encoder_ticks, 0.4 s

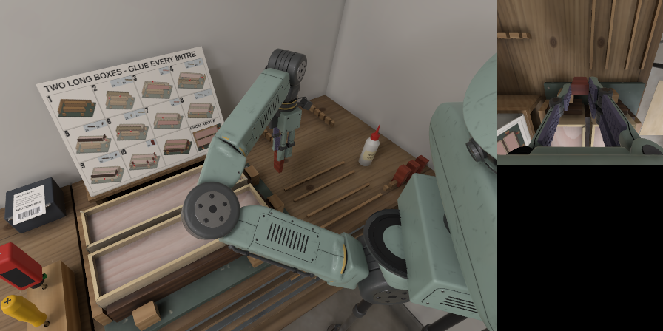R joints -13 109 63 111 61 106 28, 489 -289 158, -1 0 -100, -71 71 1, 29. Torso joints 597. Base. Camera 414 300 693, 19 -67 -71, -96 -27 -1
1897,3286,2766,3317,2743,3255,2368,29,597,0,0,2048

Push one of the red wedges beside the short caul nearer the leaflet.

1852,3289,2802,3225,2786,3267,2514,15,598,0,0,2048
